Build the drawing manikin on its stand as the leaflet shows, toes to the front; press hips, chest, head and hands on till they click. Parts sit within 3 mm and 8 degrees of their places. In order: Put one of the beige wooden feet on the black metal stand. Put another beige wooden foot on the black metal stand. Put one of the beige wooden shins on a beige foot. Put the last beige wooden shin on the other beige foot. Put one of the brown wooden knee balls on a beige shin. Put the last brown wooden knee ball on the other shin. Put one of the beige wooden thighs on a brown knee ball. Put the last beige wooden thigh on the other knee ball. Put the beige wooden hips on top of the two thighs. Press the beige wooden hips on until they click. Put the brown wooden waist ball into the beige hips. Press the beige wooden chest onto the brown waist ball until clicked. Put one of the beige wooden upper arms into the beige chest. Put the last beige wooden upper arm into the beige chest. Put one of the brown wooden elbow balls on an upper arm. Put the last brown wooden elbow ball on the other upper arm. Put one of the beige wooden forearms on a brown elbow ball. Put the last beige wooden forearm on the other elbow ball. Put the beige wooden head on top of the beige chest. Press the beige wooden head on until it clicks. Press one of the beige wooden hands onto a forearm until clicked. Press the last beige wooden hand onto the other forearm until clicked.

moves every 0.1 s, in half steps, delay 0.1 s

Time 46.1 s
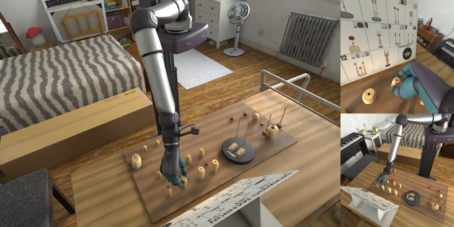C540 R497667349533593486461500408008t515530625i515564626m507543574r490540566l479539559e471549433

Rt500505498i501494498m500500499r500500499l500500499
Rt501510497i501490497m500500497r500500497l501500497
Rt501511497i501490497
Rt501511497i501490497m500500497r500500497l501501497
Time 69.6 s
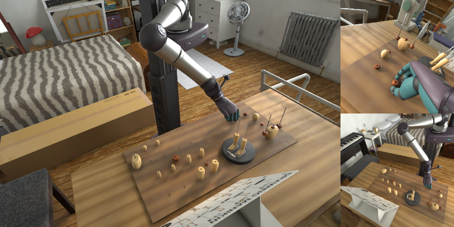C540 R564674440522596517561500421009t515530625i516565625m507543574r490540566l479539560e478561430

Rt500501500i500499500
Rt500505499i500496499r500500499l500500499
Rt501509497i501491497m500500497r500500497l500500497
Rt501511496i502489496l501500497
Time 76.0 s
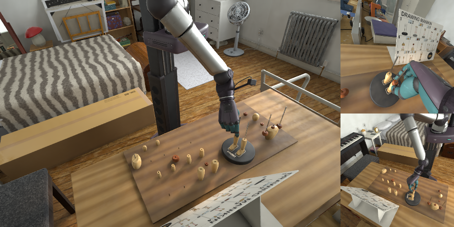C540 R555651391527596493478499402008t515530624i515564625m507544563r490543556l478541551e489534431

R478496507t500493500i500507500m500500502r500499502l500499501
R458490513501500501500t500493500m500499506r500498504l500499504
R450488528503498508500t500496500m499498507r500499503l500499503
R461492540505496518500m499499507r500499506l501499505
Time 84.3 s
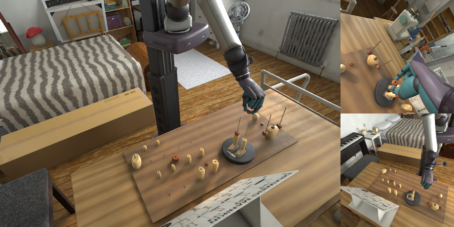C540 R568632403490599489576500435007t515531624i515562625m507545563r490542556l478542551e505506443

R470454435530470476500
R473458438533472476500
R474462442537474477500e474530481
R476468446536476478500e487538475
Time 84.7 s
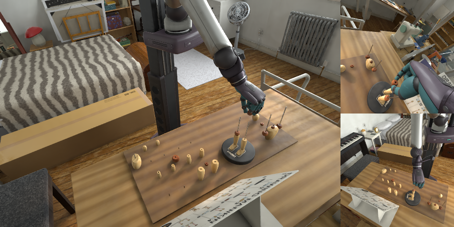C540 R564625392504600506586500449007t515531624i515562625m507545563r490542556l478542551e496508442

R479478451530478484500
R481492458522480488500
R487508472514486494500
R492520488
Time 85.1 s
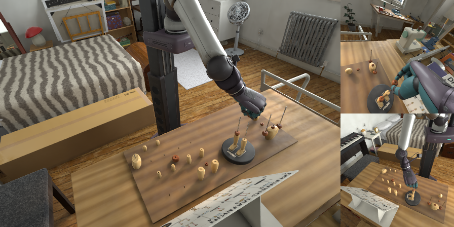C540 R561622384510597523592500460007t515531624i515562625m507545563r490542556l478542551e495516437

R499518499
R500510503
hold
hold
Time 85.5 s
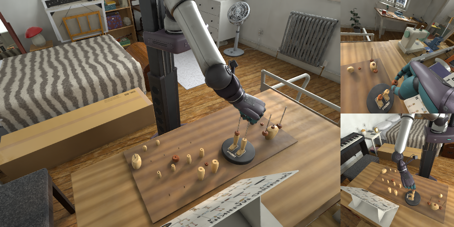C540 R561625383510596525592500462007t515531624i515562625m507545563r490542556l478542551e496518436

hold
hold
hold
R502498504
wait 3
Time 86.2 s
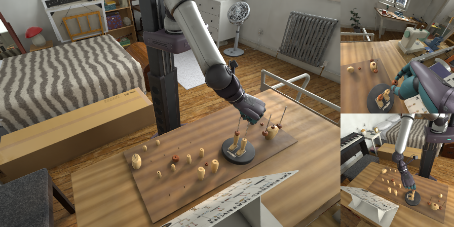C540 R561625383510596525592500462007t515531624i515562625m507545563r490542556l478542551e496518436

hold
R500500503501500499500
hold
R499504501
R499506501
R497510503
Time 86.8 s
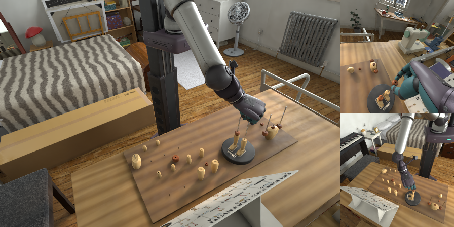C540 R561625383511596526592500462007t515531624i515562625m507545563r490542556l478542551e495519435

R499508504
R500508503
R500508503
hold
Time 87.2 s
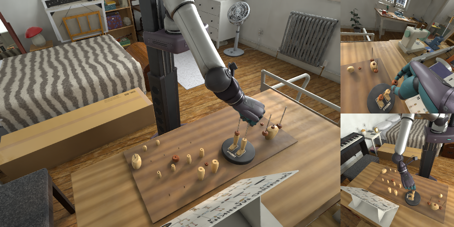C540 R561627383511596526592500462007t515531624i515562625m507545563r490542556l478542551e495520435

hold
hold
hold
R500514503
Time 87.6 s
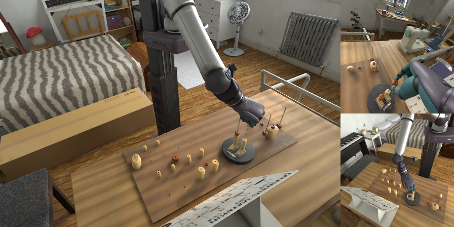C540 R561628383511596526592500462007t515531624i515562625m507545563r490542556l478542551e495521435

R500532503
R500556503
R500572503
R500582503
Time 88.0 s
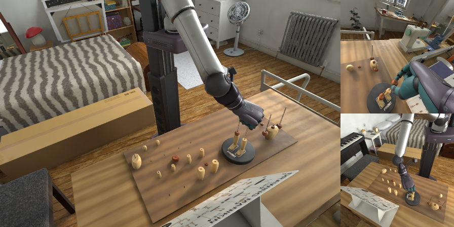C540 R561634383511596526592500462007t515531624i515562625m507545563r490542556l478542551e495526432

R500582503
R500570503t502511497r500501500
R499556504
R500534503
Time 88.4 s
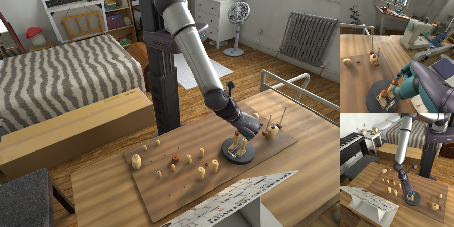C540 R561647383511596526592500462007t516531624i515562625m507545563r490543556l478542551e495536429

hold
hold
hold
hold
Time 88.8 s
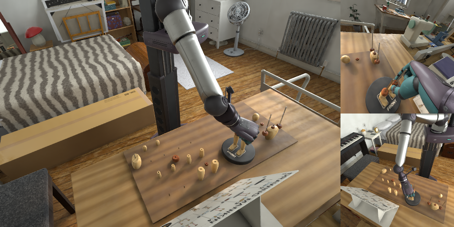C540 R561650383511596526592500462007t516531624i515562625m507545563r490543556l478542551e495538429

Rt501506499i501495499
R500500503t499500500i500499500
Rt500498500i500502500
R497498500t500496500i500504500
R488488484500502500500t500496500i500504500
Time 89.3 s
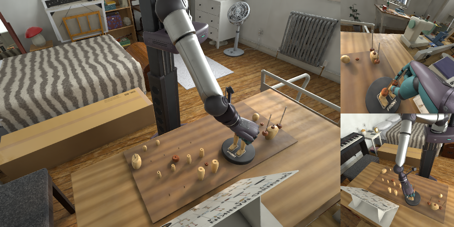C540 R561650383511596526592500462011t516529624i515564625m507545563r490543556l478542551e495538429

R476480464m500500501r500500501l500500501
R448480445499510501500t500498500i500502500m500499506r500499502l501498503
R420488436496518502500m500498507r500498506l501498505
R396498433496526502500i500501500m500499507r500499504l500499503
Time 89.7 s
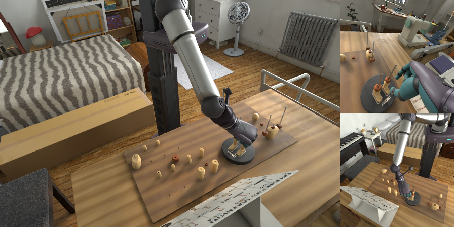C540 R554648375512596525590500457015t515526624i515568625m507543568r490541559l479540554e494539429

R382506436494532503500m500499504l500500502
R377512439493534505500m500500502r500500502l500500502
R378516444493534505500m500500502
R394522453493532505500r500500502l500500502
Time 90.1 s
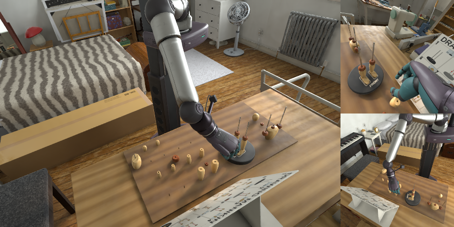C540 R534650364514597519581500441015t515526624i515568625m507543572r490541563l478540557e484541430

R418530466494526503500m500501502r500500502l500500502
R452532484
R482530499499508501500r500500502
R497520506m500500501r500499501l501499501
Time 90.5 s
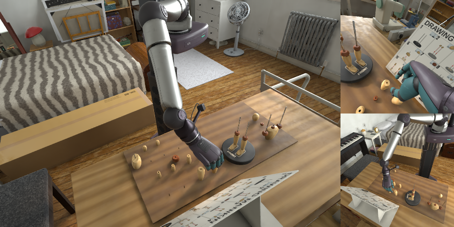C540 R524655359515598516574500432015t515526624i515568625m507543574r490541565l478540559e480545430

Rr500499501
hold
hold
R503502506t500494500i500506500
R505508507t500493500
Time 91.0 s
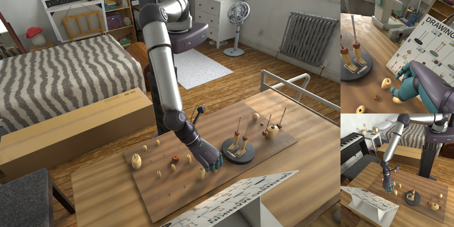C540 R524657360514598516573500432017t515524624i515570625m507543574r490540566l479539560e480546430

R508516512
R511522515
R514528518
R514532518
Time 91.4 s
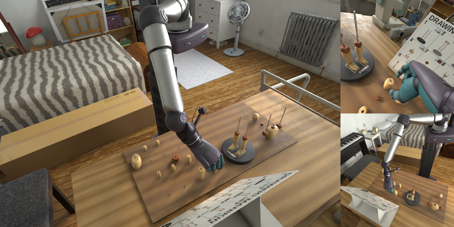C540 R526660362514598516573500432025t515519624i515574625m507543574r490540566l479539560e480548430

R514530518
R511526515
R506516511
hold
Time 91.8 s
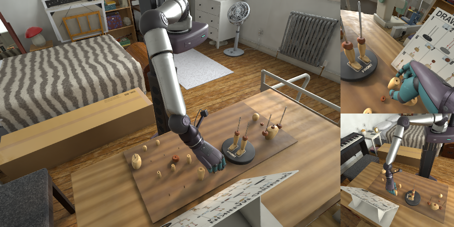C540 R528665364514598516573500432025t515519624i515574625m507543574r490540566l479539560e480551430

hold
hold
Rt500505500i500495500
hold
Rt500505500i500495500
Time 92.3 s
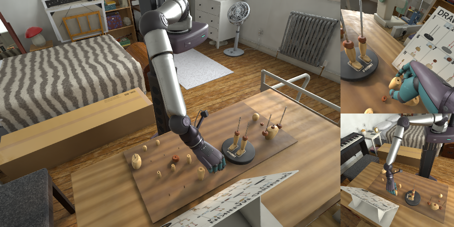C540 R528665364514598516573500432020t515522624i515571625m507543574r490540566l479539560e480551430

Rt500504500i500495500
Rt500504500i500495500
Rt500504500i500495500
Rt500501500i500498500
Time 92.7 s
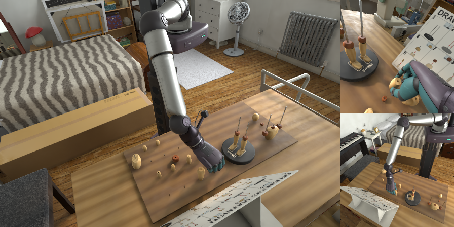C540 R528665364514598516573500432014t516526625i515567626m507543574r490540566l479539560e480551430

Rt500505499i501494498m500500499r500500499l500500499
Rt500510498i501490497m500500497r500500497l500500497
Rt500512497i501489497l501500497
Rt501513497i501489497m500500497r500500497
Rm500500497r500500497l501501497
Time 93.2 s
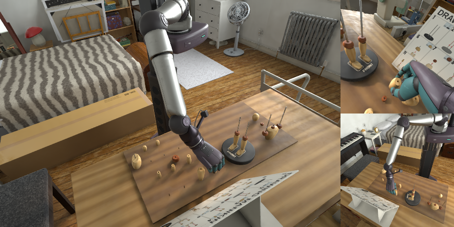C540 R528665364514598516573500432013t515527624i515565625m507543572r490540563l479539557e480551430

Rm500500497
Rm500500497r500500497l500500498
Rm500500497r500500497l500500498
hold
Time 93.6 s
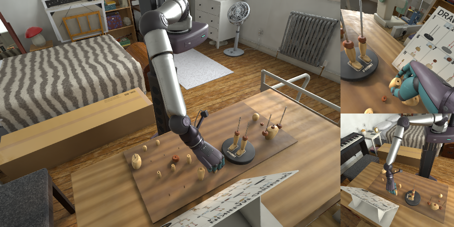C540 R528665364514598516573500432013t515527624i515565625m507543567r491540559l479539554e480551430

Rm500500497r499501498l500501498
R500488503
R500470503
R507442507499498501500m500501498r500501499l500501499
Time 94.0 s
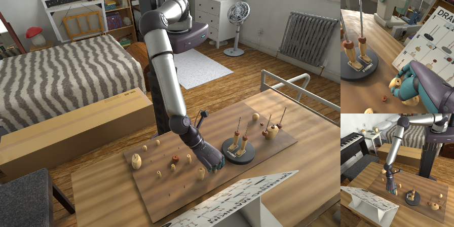C540 R528665364514598516573500432013t515527624i515565625m507543564r490541557l479540552e480550430

R519418512499494501500e512424508
R538402524500488500500e520412510
R554394533500484500500t502512497m500501500r500502499
R566392541500480500500
